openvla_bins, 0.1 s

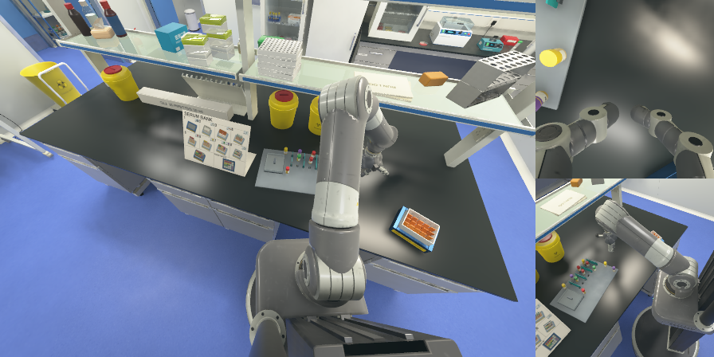R 482 -20 937, 12 53 84, 98 -21 0, 12, tips 0 -19 176, 30 124 157, 0 17 178, -30 124 157. Base. Camera 891, 0 -55 -83

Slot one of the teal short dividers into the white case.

116 115 136 128 133 138 21 128 128 128 128 128 128 128 128 128 128 128 128 128 128 128
